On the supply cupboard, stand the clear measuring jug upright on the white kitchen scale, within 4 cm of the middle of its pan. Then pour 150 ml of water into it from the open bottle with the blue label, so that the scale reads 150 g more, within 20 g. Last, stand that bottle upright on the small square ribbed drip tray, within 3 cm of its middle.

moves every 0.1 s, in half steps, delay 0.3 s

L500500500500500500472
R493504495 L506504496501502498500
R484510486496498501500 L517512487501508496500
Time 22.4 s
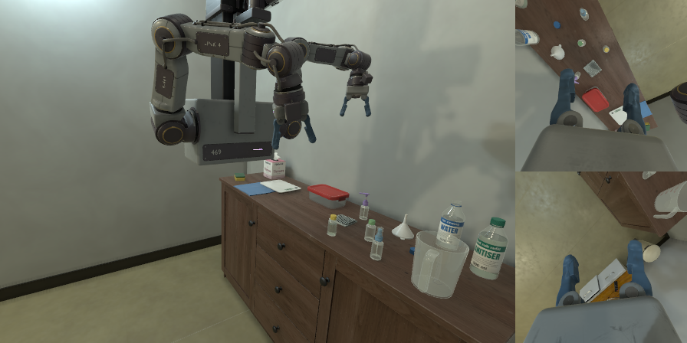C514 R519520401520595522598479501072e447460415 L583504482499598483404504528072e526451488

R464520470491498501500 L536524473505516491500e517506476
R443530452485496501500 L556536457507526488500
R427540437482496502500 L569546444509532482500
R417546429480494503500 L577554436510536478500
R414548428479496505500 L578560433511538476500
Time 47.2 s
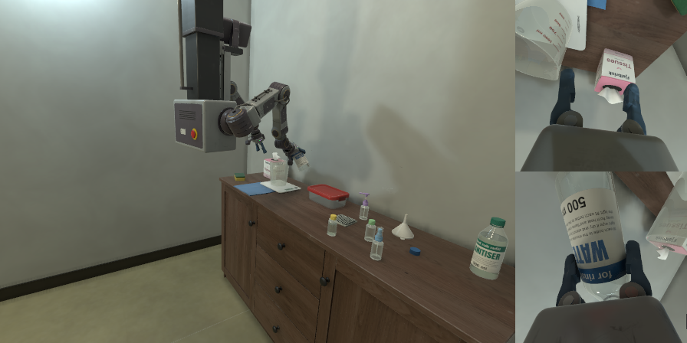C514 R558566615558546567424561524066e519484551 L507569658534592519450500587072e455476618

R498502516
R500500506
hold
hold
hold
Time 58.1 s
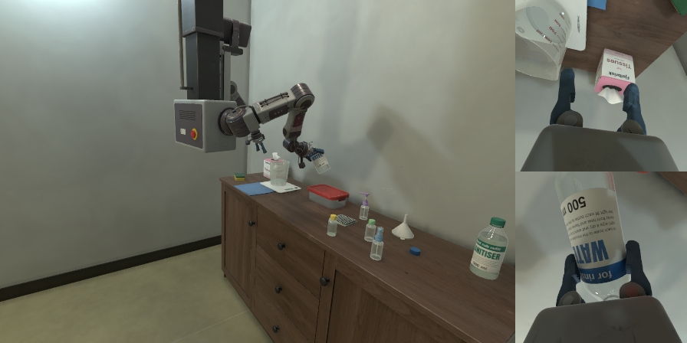C514 R578558573583535543444557560066e540488511 L507569658534592519450500587072e455476618

R532522407526534512500e500520436
R529526408524532511500
R529532408524532511500
R530534407524532511500
R532540407526534512500
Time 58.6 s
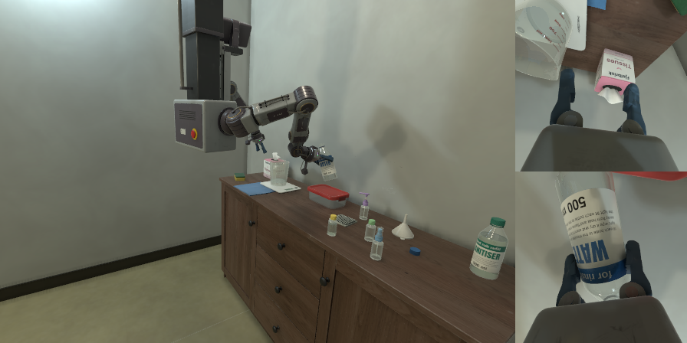C514 R585563552589536529458538582066e540492496 L507569658534592519450500587072e455476618

R532544407526534512500
R529552408525532513500
R527558408523532513500e497536461
R526566412523530513500e499544463
R524572417522528510500
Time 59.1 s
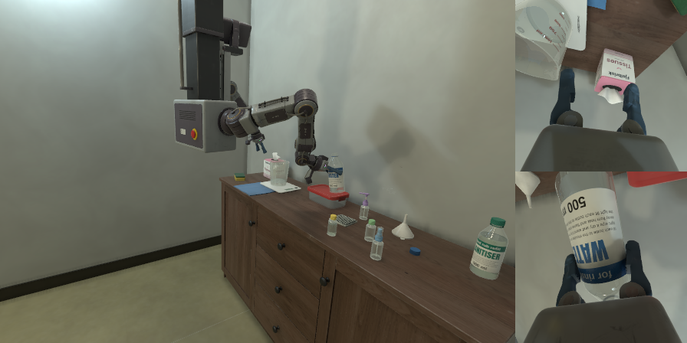C514 R592572531590541513478517596066e540496488 L507569658534592519450500587072e455476618

R519574437516522508500
R511572457511516506500
R506562479
R501550492
R500532500502500501500
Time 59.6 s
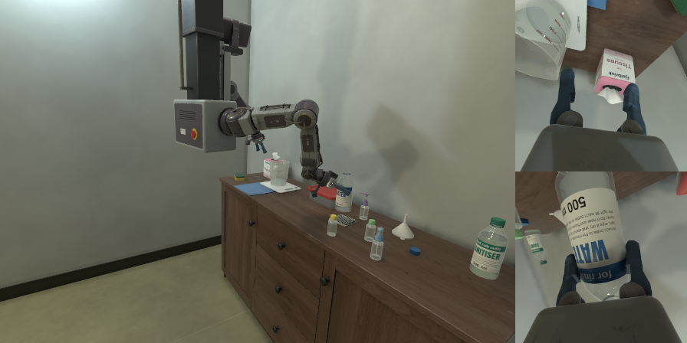C514 R597588515589546502497501600066e541506484 L507569658534592519450500587072e455476618

R499520502501500503510
hold
hold
R498502499
hold
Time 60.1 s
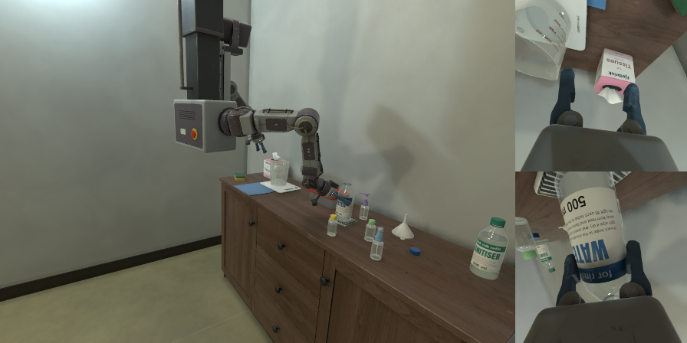C514 R598595514588547501499500600072e542511488 L507569658534592519450500587072e455476618

hold
hold
hold
hold
hold
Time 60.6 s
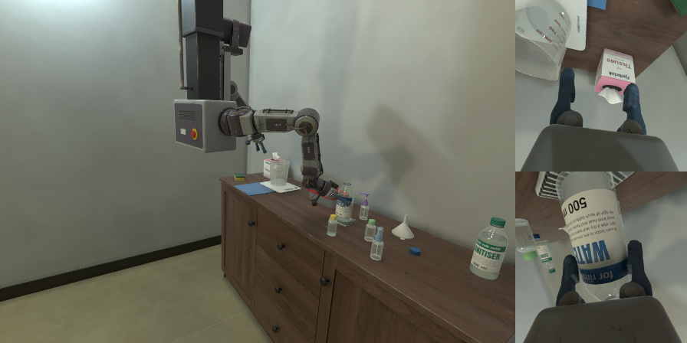C514 R597596514588547501498500600072e542511488 L507569658534592519450500587072e455476618

hold
R494498500
R485494499
R473486499
R464478500
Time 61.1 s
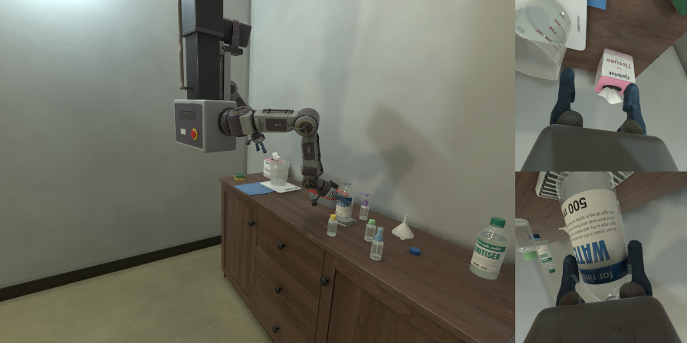C514 R597596514588547501498500600072e542511488 L507569658534592519450500587072e455476618

R453470500
R445462499
R441454498
R443452498
R454460498
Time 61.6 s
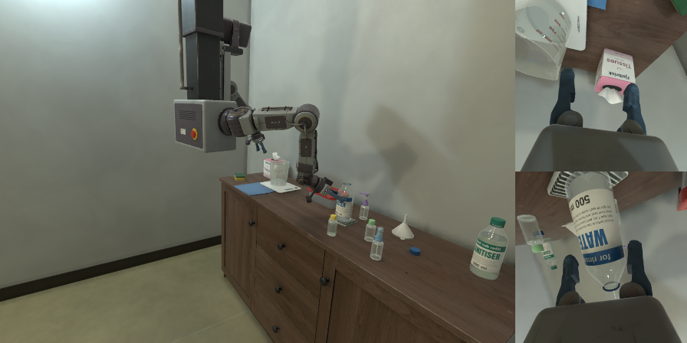C514 R588590514588548502498500600072e541505485 L507569658534592519450500587072e455476618

R467470498
R483484500
R494492500
hold
hold
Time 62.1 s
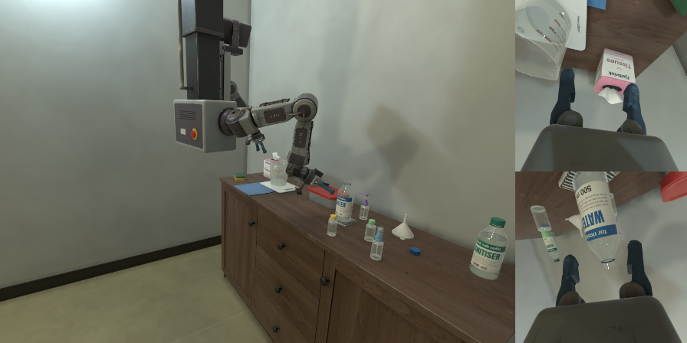C514 R579582514588548502498500600072e539497486 L507569658534592519450500587072e455476618

R500500500
hold
hold
hold
hold
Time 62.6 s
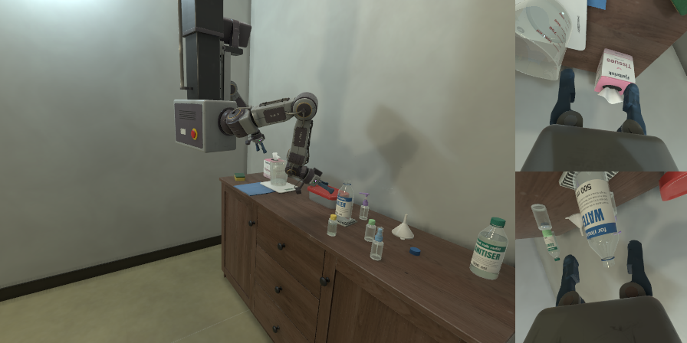C514 R579582514588547501498500600072e539497486 L507569658534592519450500587072e455476618

hold
hold
hold
hold
hold
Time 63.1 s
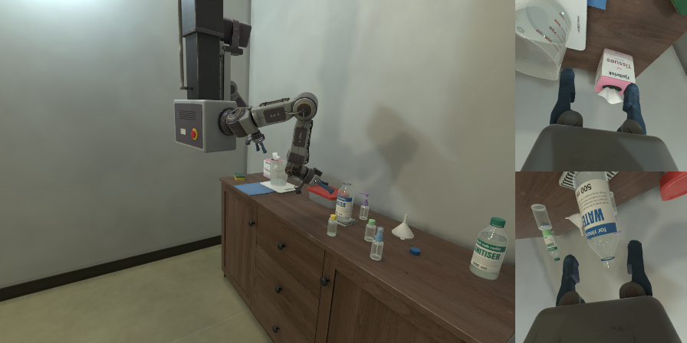C514 R579582514588547501498500600072e539497486 L507569658534592519450500587072e455476618

hold
hold
hold
hold
hold
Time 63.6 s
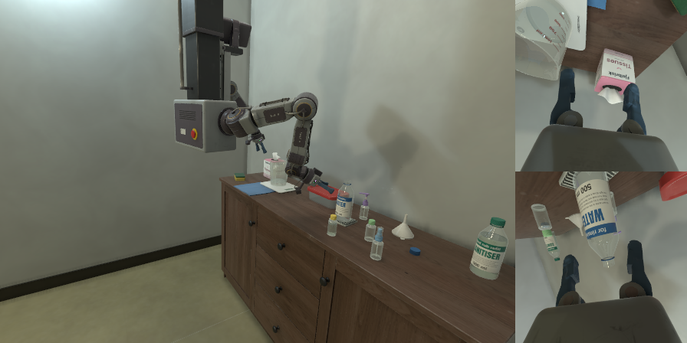C514 R579582514588547501498500600072e539497486 L507569658534592519450500587072e455476618

done
